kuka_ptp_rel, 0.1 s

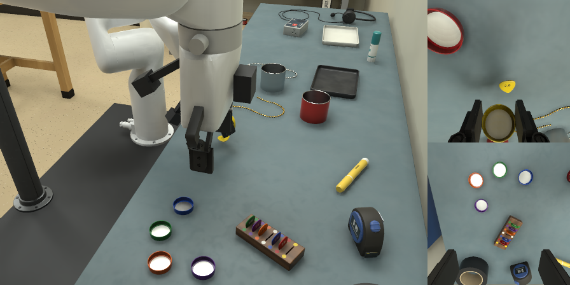R joints 54 -18 -15 117 -5 80 -140, 378 -102 221, 0 0 -100, 0 100 0, 89. L joints 48 -31 -5 155 -24 63 -82, 311 190 65, 18 29 -94, -67 73 10, 39. Camera 514 -540 552, -24 78 -58, 96 28 -1

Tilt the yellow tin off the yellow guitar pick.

L: PTP_REL {A1 0.62, A2 1.40, A3 -2.70, A4 -1.62, A5 2.87, A6 0.01, A7 -4.22}
L: GRIP(29.0)
